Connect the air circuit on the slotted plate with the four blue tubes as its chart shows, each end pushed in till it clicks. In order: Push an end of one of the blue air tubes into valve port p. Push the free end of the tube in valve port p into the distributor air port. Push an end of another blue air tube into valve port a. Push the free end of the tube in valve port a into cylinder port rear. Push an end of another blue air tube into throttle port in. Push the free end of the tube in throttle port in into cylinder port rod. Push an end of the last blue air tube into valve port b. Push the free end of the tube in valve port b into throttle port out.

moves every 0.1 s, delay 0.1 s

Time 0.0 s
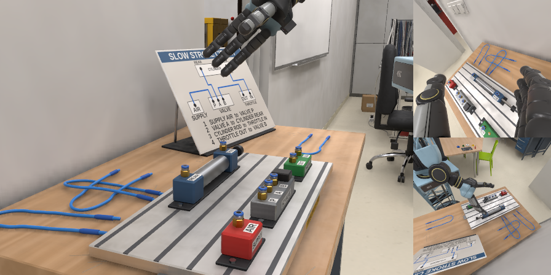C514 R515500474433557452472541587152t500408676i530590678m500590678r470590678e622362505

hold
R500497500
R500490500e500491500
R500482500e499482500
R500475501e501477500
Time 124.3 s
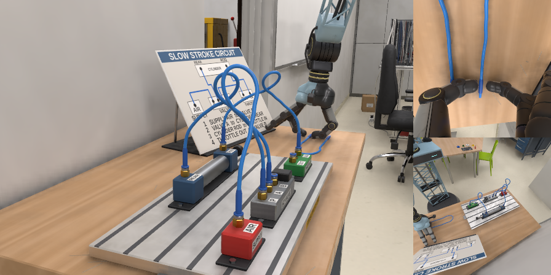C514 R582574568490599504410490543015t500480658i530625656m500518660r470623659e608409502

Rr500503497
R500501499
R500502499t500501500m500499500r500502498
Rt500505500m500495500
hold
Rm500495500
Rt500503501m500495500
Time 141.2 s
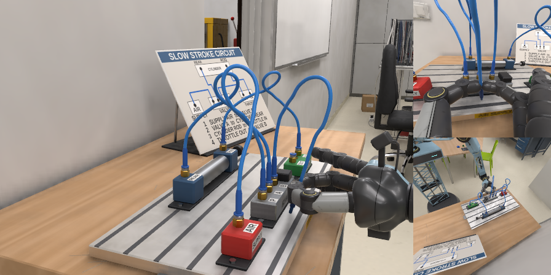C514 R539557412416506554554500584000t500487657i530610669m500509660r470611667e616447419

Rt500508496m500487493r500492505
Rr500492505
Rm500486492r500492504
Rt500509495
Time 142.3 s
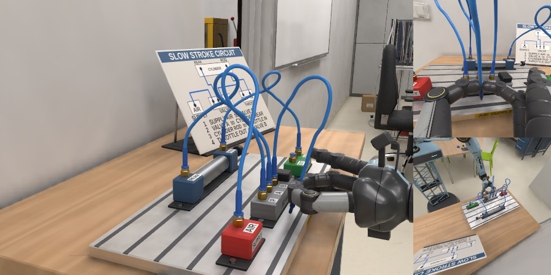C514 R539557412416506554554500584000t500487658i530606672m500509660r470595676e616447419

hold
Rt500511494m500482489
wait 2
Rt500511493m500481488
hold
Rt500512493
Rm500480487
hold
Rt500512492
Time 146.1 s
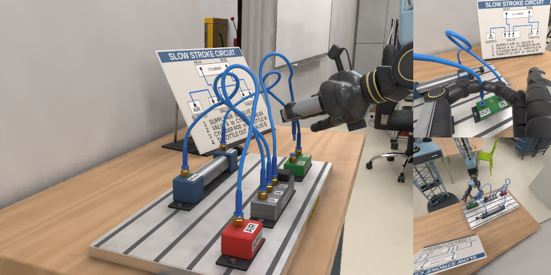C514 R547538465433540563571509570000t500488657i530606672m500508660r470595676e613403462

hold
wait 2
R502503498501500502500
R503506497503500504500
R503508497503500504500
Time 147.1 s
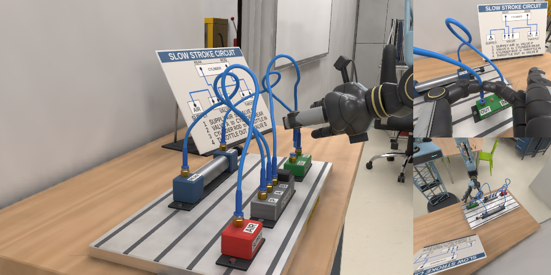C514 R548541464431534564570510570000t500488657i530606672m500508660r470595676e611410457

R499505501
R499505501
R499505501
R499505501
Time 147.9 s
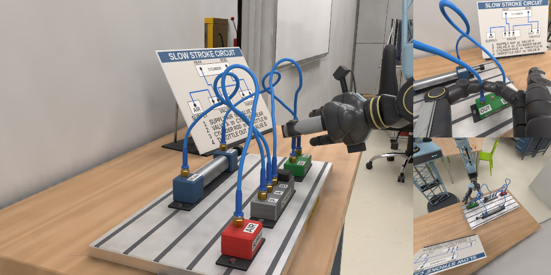C514 R547545464431533564570510570000t500488657i530606672m500508660r470595676e609414456

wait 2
R500503500
R500506500
R500509500
R500509500
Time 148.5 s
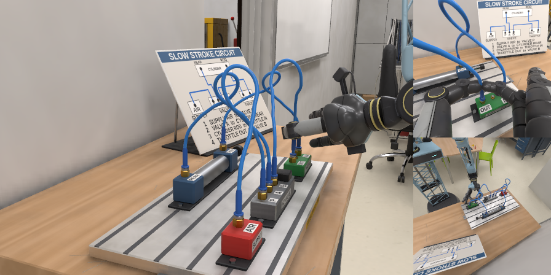C514 R547547464431533564570510570000t500488657i530606672m500508659r470595676e609415456

R501509500
R501509501
R500508501
hold
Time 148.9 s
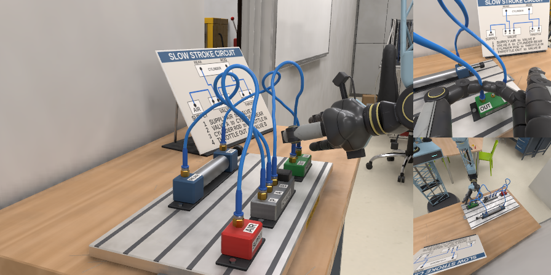C514 R547548464431533564570510570000t500488657i530606672m500508659r470595676e608417456

R501503500
R501501500
R501499500
R501497500
hold
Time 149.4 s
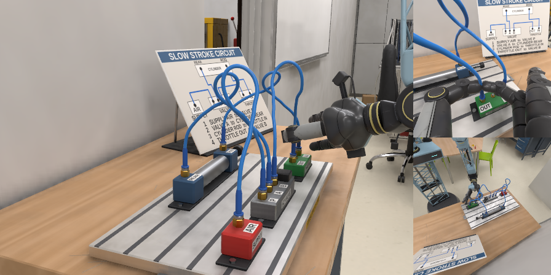C514 R547548464431533564570510570000t500488657i530606672m500508659r470595676e608416456

hold
hold
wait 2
R500502500
R500504500i500503498m500477485
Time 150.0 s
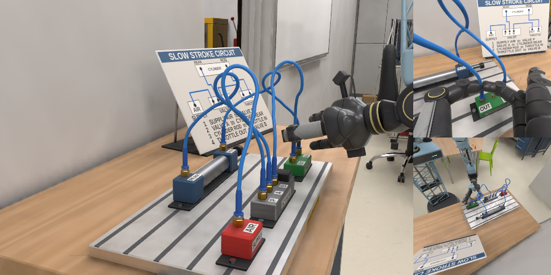C514 R547548464431533565570510570000t500488657i530606672m500508659r470595676e608416456

Rt500509495i500505496m500484490r500507497
Rt500499499i500509493m500498497r500520489
R501502500t500493501i500517487m500508500r500522486
Rt500492501i500517487m500510500r500522484
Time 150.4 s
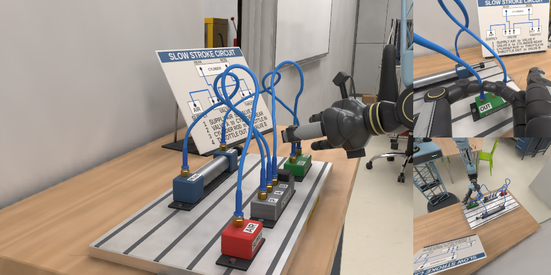C514 R547548464431533565570510570000t500487657i530606671m500509660r470599674e608416456

Rt500493501m500509500
R502499499i500505496m500504501
R505496496t500499500i500503497r500502498
R508493492m500499500
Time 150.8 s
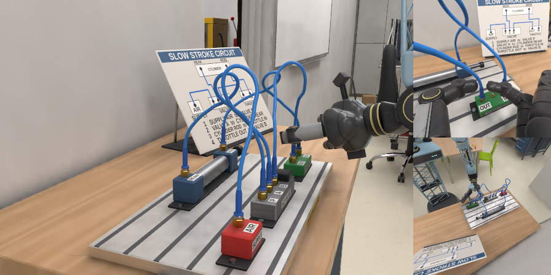C514 R548548464431533564570510570017t500479658i530623659m500519660r470624657e608416456

R514488488500499500500t500501500
R519483483500498499500
R526479480499496495500
R533479480498494491500t500498500m500502500
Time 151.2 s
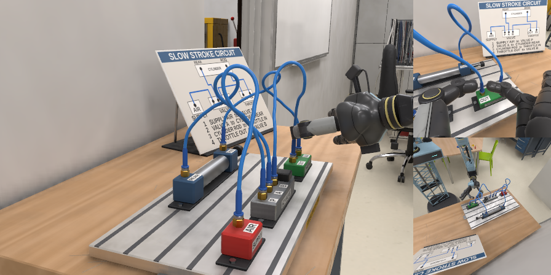C514 R553544459430534563569510572016t500479658i530624657m500518660r470624657e611412453

R537481482497492489500t500494500m500506500
R536484484497492488500t500491500m500509500
R530488487497494489500t500489501m500510500
R523490490498496491500t500492501
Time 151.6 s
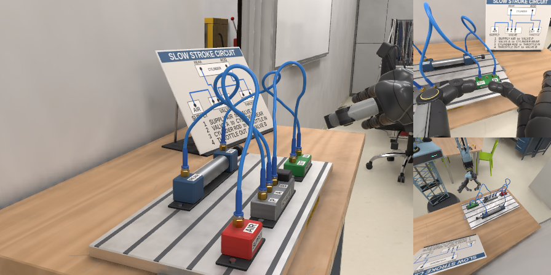C514 R568536451429546554562503578025t500475658i530624657m500523660r470624657e619397455

R516493493498498495500t500495500
R511496495499499497500
Rt500499500
hold
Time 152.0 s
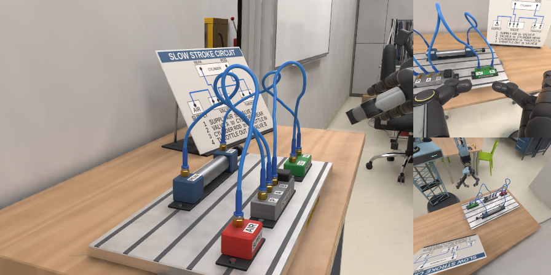C514 R575533447431553550559500581039t500467658i530624657m500530660r470624657e624390457

hold
hold
hold
hold
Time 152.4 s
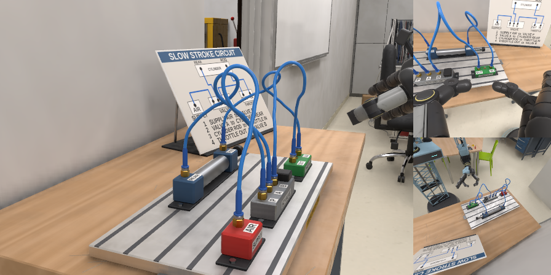C514 R576533447432553550559499581040t500467658i530624657m500530660r470624657e624390457

hold
hold
hold
hold
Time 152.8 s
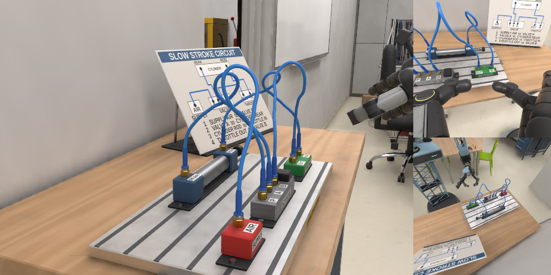C514 R576533447432553550559499581040t500467658i530624657m500530660r470624657e624390457

done
